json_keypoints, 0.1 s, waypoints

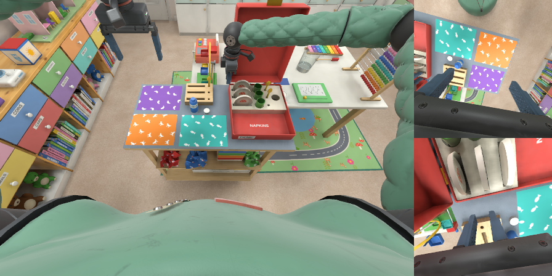R 776 -106 904, -1 0 -100, -100 1 1, 25. L 578 203 1161, 0 0 -100, 0 100 0, 110. Base. Head 0 60. Camera 130 1 1454, 49 0 -87, 0 -100 0
{"right": {"points": [776.6, -105.8, 1023.7, 798.4, -106.4, 903.5, 753.2, -106.1, 903.8]}, "left": {"points": [578.0, 203.5, 1280.6, 578.2, 268.4, 1160.6, 578.3, 138.4, 1160.6]}, "base": [0.0, 0.0, 0.000], "head": [0.000, 1.051]}

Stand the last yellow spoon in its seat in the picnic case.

{"right": {"points": [788.6, -44.4, 1023.6, 811.0, -44.6, 903.5, 765.8, -43.8, 903.6]}, "left": {"points": [579.0, 203.5, 1282.0, 578.8, 268.7, 1162.1, 578.9, 138.7, 1161.9]}, "base": [0.1, -0.5, 0.000], "head": [-0.004, 1.050]}
